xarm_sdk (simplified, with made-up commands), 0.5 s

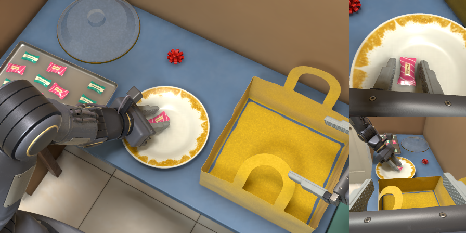R 503 -232 289, 8 93 -37, 99 -1 17, 110. L 487 107 25, 69 -27 -67, -36 -93 0, 37. Camera 98 -222 1124, 34 25 -91, 58 -81 0
right.set_servo_cartesian([502.8, -232.4, 289.2, 154.9, -66.1, 112.5])
right.set_gripper_position(850)
left.set_servo_cartesian([486.8, 107.5, 25.1, -180.0, -47.6, -21.1])
left.set_gripper_position(288)

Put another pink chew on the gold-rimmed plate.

right.set_servo_cartesian([502.8, -232.3, 289.3, 154.8, -66.1, 112.5])
left.set_servo_cartesian([484.6, 108.8, 35.8, -180.0, -47.5, -21.1])
left.set_gripper_position(273)
